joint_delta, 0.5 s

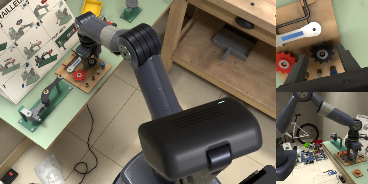R joints -3 48 70 0 62 -19, 593 29 32, -1 0 -100, 38 -93 0, 58. Torso joints 420. Base. Camera -107 352 1147, 37 -31 -87, -56 -83 6

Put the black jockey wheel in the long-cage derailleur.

R501501497500502500482 B500500500
